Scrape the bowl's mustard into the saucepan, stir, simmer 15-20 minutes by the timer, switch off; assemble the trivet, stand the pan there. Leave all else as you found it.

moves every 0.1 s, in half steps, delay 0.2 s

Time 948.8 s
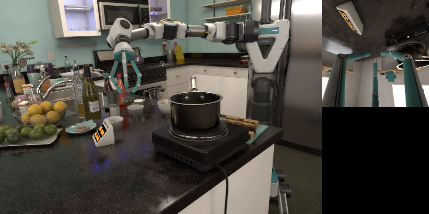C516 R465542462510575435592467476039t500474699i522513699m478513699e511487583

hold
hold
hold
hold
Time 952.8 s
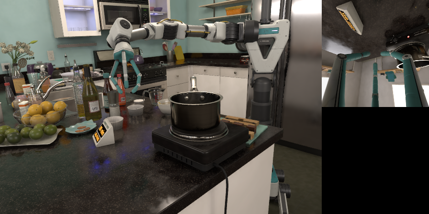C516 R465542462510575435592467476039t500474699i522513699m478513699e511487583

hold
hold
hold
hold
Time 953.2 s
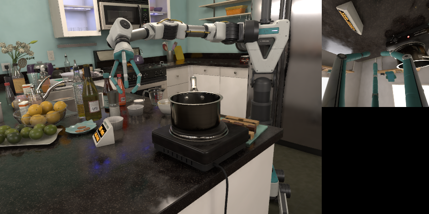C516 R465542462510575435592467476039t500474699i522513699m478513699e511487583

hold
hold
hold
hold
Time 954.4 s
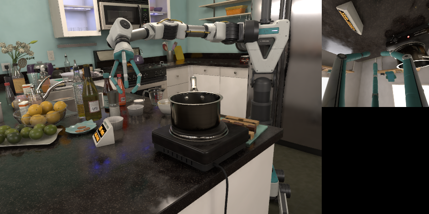C516 R465542462510575435592467476039t500474699i522513699m478513699e511487583

hold
hold
hold
hold
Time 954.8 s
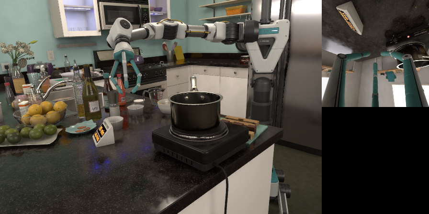C516 R465542462510575435592467476039t500474699i522513699m478513699e511487583

hold
hold
hold
hold
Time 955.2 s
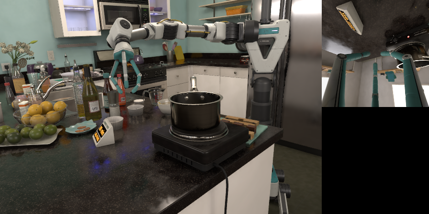C516 R465542462510575435592467476039t500474699i522513699m478513699e511487583

hold
hold
hold
hold
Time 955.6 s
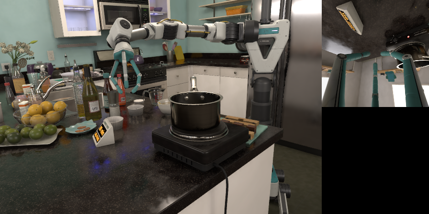C516 R465542462510575435592467476039t500474699i522513699m478513699e511487583

hold
hold
hold
hold
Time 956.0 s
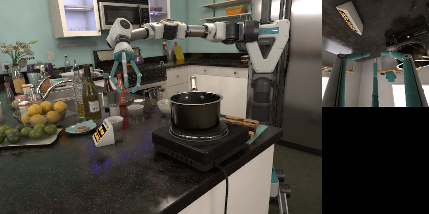C516 R465542462510575435592467476039t500474699i522513699m478513699e511487583

hold
hold
hold
hold
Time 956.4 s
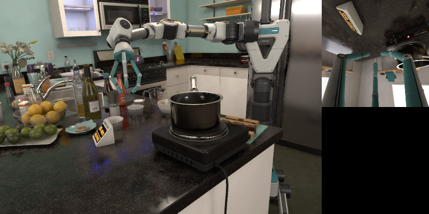C516 R465542462510575435592467476039t500474699i522513699m478513699e511487583

hold
hold
hold
hold
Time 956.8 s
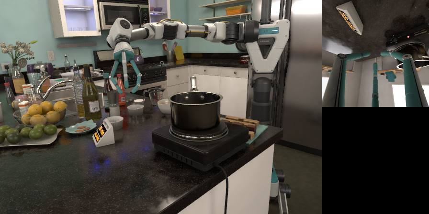C516 R465542462510575435592467476039t500474699i522513699m478513699e511487583

hold
hold
hold
hold
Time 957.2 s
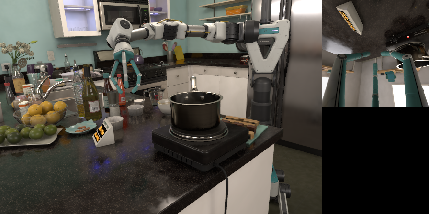C516 R465542462510575435592467476039t500474699i522513699m478513699e511487583

hold
hold
hold
hold
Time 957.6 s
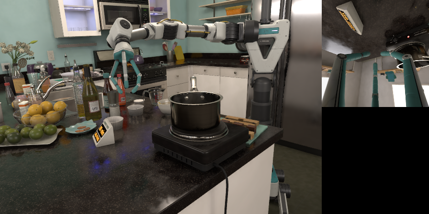C516 R465542462510575435592467476039t500474699i522513699m478513699e511487583

hold
hold
hold
hold
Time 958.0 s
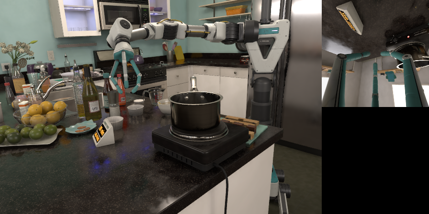C516 R465542462510575435592467476039t500474699i522513699m478513699e511487583

hold
hold
hold
hold
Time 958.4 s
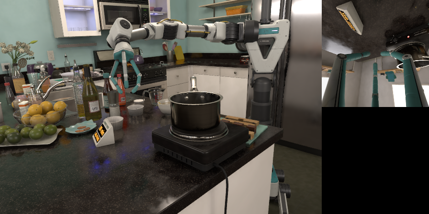C516 R465542462510575435592467476039t500474699i522513699m478513699e511487583

hold
hold
hold
hold
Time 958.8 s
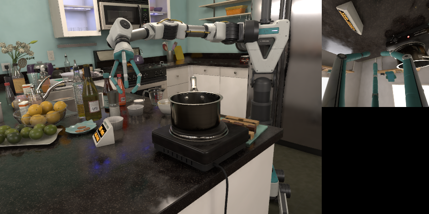C516 R465542462510575435592467476039t500474699i522513699m478513699e511487583

hold
hold
hold
hold
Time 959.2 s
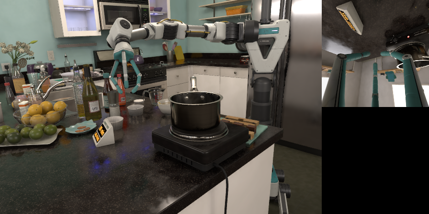C516 R465542462510575435592467476039t500474699i522513699m478513699e511487583

hold
hold
hold
hold
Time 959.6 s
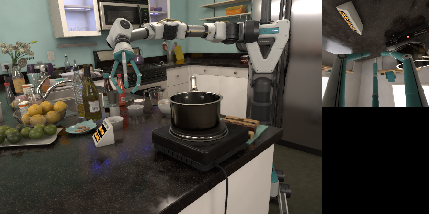C516 R465542462510575435592467476039t500474699i522513699m478513699e511487583

hold
hold
hold
hold
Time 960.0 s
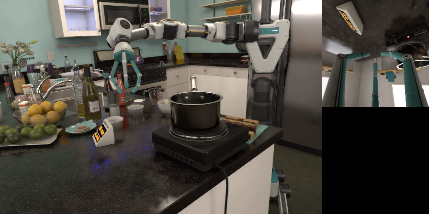C516 R465542462510575435592467476039t500474699i522513699m478513699e511487583

hold
hold
hold
hold
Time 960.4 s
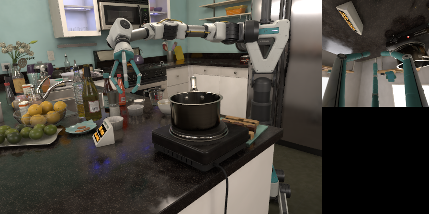C516 R465542462510575435592467476039t500474699i522513699m478513699e511487583

hold
hold
hold
hold
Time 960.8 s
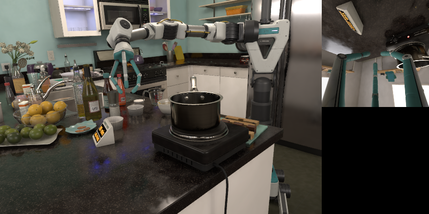C516 R465542462510575435592467476039t500474699i522513699m478513699e511487583

hold
hold
hold
hold
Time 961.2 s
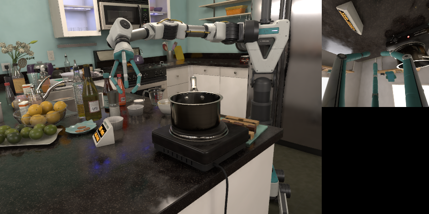C516 R465542462510575435592467476039t500474699i522513699m478513699e511487583

hold
hold
hold
hold
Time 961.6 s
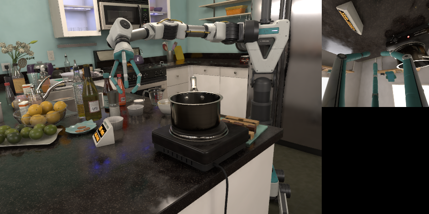C516 R465542462510575435592467476039t500474699i522513699m478513699e511487583

hold
hold
hold
hold
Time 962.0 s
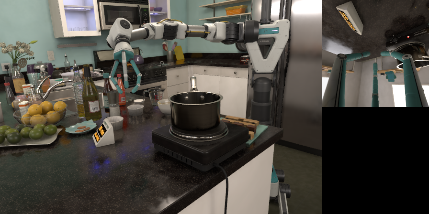C516 R465542462510575435592467476039t500474699i522513699m478513699e511487583

hold
hold
hold
hold
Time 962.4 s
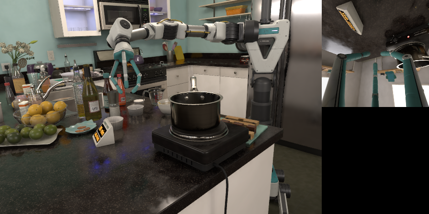C516 R465542462510575435592467476039t500474699i522513699m478513699e511487583

hold
hold
hold
hold
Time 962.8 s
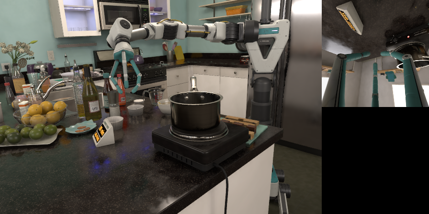C516 R465542462510575435592467476039t500474699i522513699m478513699e511487583

hold
hold
hold
hold
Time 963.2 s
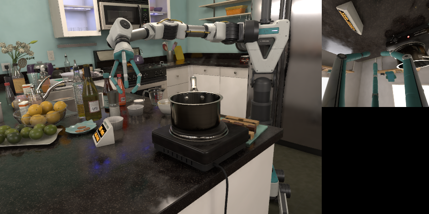C516 R465542462510575435592467476039t500474699i522513699m478513699e511487583

hold
hold
hold
hold
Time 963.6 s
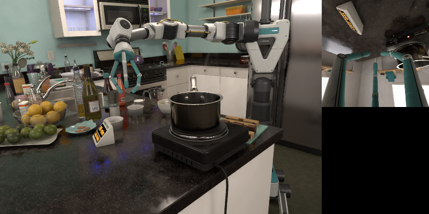C516 R465542462510575435592467476039t500474699i522513699m478513699e511487583

hold
hold
hold
hold
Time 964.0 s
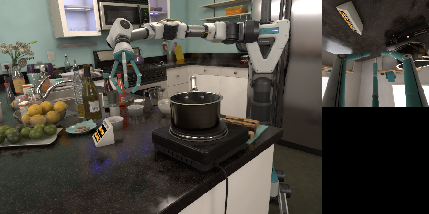C516 R465542462510575435592467476039t500474699i522513699m478513699e511487583

hold
hold
hold
hold
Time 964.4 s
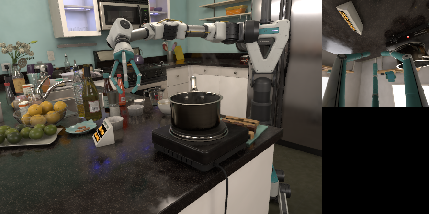C516 R465542462510575435592467476039t500474699i522513699m478513699e511487583

hold
hold
hold
hold
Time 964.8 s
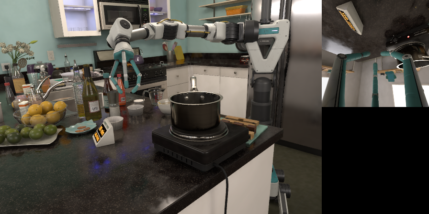C516 R465542462510575435592467476039t500474699i522513699m478513699e511487583

hold
hold
hold
hold
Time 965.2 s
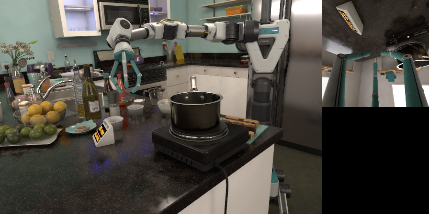C516 R465542462510575435592467476039t500474699i522513699m478513699e511487583

hold
hold
hold
hold
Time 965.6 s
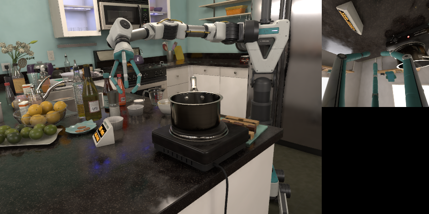C516 R465542462510575435592467476039t500474699i522513699m478513699e511487583

hold
hold
hold
hold
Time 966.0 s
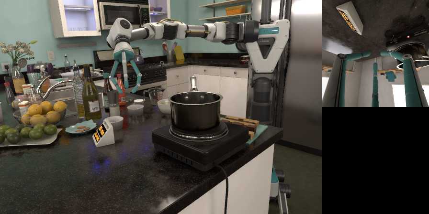C516 R465542462510575435592467476039t500474699i522513699m478513699e511487583

hold
hold
hold
hold
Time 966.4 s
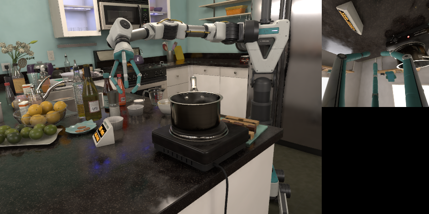C516 R465542462510575435592467476039t500474699i522513699m478513699e511487583

hold
hold
hold
hold
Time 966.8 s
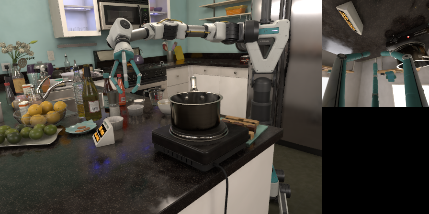C516 R465542462510575435592467476039t500474699i522513699m478513699e511487583

hold
hold
hold
hold
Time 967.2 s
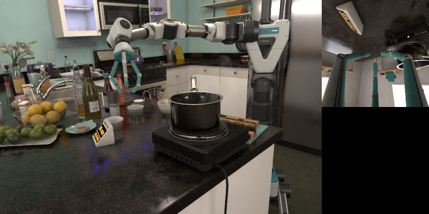C516 R465542462510575435592467476039t500474699i522513699m478513699e511487583

hold
hold
hold
hold
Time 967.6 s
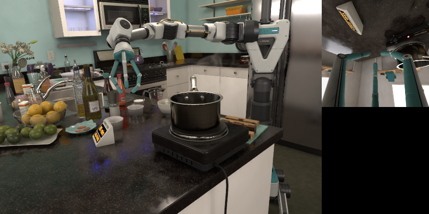C516 R465542462510575435592467476039t500474699i522513699m478513699e511487583

hold
hold
hold
hold
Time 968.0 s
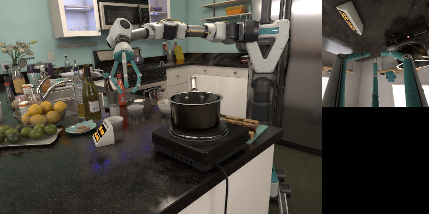C516 R465542462510575435592467476039t500474699i522513699m478513699e511487583

hold
hold
hold
hold
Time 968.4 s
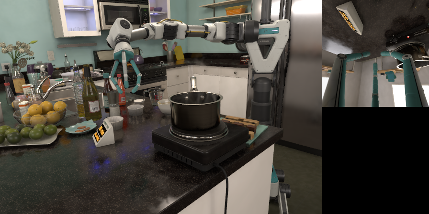C516 R465542462510575435592467476039t500474699i522513699m478513699e511487583

hold
hold
hold
hold
